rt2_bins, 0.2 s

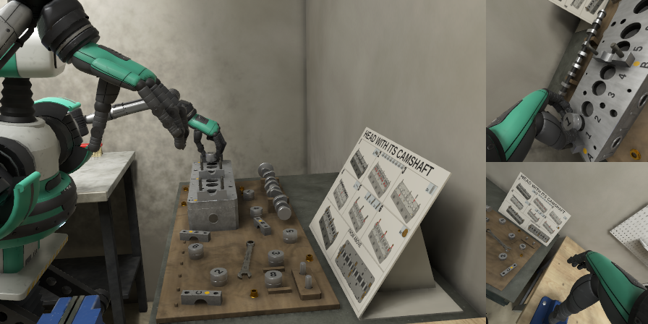R 351 -317 1214, 0 0 -100, 100 1 0, 96, tips 15 -12 123, 21 106 124, 4 106 125, -13 107 122, -28 104 102. L 431 533 985, 9 29 -95, -95 31 0, 28, tips 15 -24 124, 24 -68 125, 6 -67 125, -10 -42 56, -22 -42 51. Base. Camera 465 -941 1341, 5 97 -26, 100 -6 -5

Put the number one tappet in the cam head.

0 128 128 128 128 128 128 0 128 128 128 128 128 128 128 128 128 128 128 128 128 128 128 128 131 122 128 128 128 218 128 128 128 128 128 128 128 128 128 128 128 128 128 128 128 128 128 128
